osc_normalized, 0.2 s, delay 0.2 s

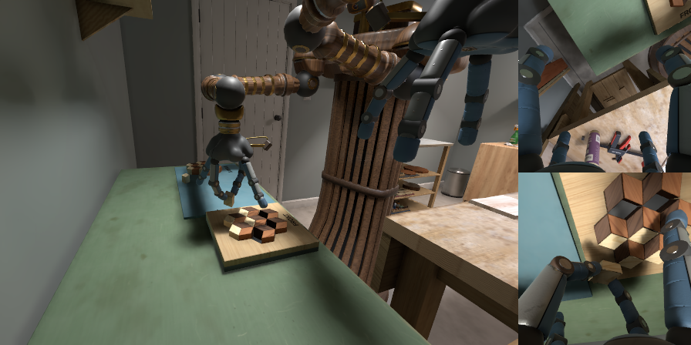R 692 60 105, 0 -1 -100, 95 32 -1, 23, tips 0 -21 178, 123 0 175, 0 22 178, -129 0 171. L 633 529 334, 0 0 -100, 0 -100 0, 195, tips 0 110 179, 110 0 179, 0 -110 179, -110 0 179. Base. Camera 1018 635 377, -58 -76 -30, -80 59 4

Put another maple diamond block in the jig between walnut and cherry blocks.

[-0.003, 0.268, 0.003, 0.001, -0.003, -0.040, 0.91, 0.000, 0.000, 0.000, 0.000, 0.000, 0.000, 0.000, 0.000, 0.000, 0.000, 0.000, 0.000, 0.000, 0.002, -0.001, 0.000, 0.000, 0.000, -1.00, 0.000, 0.000, 0.000, 0.000, 0.000, 0.000, 0.000, 0.000, 0.000, 0.000, 0.000, 0.000, 0.000, 0.000, 0.000]
